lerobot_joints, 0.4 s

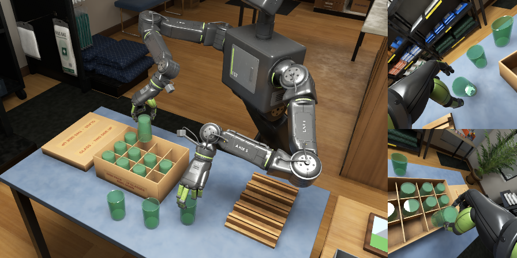R joints 102 34 -106 118 -123 84 -77, 493 -108 212, 0 0 -100, 97 -25 0, 28, tips 16 17 124, 14 75 125, 7 45 63, -10 42 56, -22 41 51. L joints 50 51 -59 117 30 -95 83, 498 259 130, -1 0 -100, -87 -50 0, 77, tips 15 -1 124, 24 -92 126, 6 -92 125, -10 -40 66, -22 -39 60. Torso joints 464. Base. Camera 906 922 981, -43 -68 -60, -86 51 3
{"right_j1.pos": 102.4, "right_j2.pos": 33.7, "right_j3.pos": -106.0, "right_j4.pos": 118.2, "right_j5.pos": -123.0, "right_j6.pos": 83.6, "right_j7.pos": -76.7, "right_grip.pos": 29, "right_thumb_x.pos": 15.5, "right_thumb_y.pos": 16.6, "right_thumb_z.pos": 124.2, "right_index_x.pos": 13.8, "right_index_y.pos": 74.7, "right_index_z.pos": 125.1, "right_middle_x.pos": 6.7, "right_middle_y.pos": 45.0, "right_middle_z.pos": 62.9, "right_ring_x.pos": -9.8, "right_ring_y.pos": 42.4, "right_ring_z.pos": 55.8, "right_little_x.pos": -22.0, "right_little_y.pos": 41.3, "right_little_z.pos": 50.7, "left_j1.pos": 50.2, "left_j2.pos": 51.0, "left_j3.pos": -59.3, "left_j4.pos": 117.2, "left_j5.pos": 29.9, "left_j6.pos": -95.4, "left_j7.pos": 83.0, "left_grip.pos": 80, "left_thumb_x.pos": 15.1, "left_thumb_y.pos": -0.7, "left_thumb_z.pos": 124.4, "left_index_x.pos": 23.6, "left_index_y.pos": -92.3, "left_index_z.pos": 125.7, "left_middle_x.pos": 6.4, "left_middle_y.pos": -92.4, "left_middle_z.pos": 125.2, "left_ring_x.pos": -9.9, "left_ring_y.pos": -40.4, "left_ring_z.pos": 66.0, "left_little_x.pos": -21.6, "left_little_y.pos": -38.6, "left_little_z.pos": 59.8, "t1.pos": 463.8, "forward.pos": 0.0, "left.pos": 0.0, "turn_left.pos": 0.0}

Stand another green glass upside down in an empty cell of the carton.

{"right_j1.pos": 101.4, "right_j2.pos": 33.8, "right_j3.pos": -106.3, "right_j4.pos": 117.5, "right_j5.pos": -123.8, "right_j6.pos": 82.5, "right_j7.pos": -76.5, "right_grip.pos": 14, "right_thumb_x.pos": 16.3, "right_thumb_y.pos": 42.6, "right_thumb_z.pos": 118.2, "right_index_x.pos": 18.5, "right_index_y.pos": 48.5, "right_index_z.pos": 118.4, "right_middle_x.pos": 6.7, "right_middle_y.pos": 45.0, "right_middle_z.pos": 62.8, "right_ring_x.pos": -9.9, "right_ring_y.pos": 42.6, "right_ring_z.pos": 55.6, "right_little_x.pos": -21.7, "right_little_y.pos": 41.3, "right_little_z.pos": 50.7, "left_j1.pos": 49.2, "left_j2.pos": 50.8, "left_j3.pos": -59.8, "left_j4.pos": 116.4, "left_j5.pos": 28.7, "left_j6.pos": -94.1, "left_j7.pos": 83.2, "left_grip.pos": 77, "left_thumb_x.pos": 15.0, "left_thumb_y.pos": -3.8, "left_thumb_z.pos": 124.4, "left_index_x.pos": 23.6, "left_index_y.pos": -89.7, "left_index_z.pos": 125.7, "left_middle_x.pos": 6.4, "left_middle_y.pos": -89.3, "left_middle_z.pos": 125.2, "left_ring_x.pos": -10.0, "left_ring_y.pos": -40.5, "left_ring_z.pos": 65.6, "left_little_x.pos": -21.3, "left_little_y.pos": -38.6, "left_little_z.pos": 59.8, "t1.pos": 463.8, "forward.pos": 0.0, "left.pos": -0.2, "turn_left.pos": 0.0}
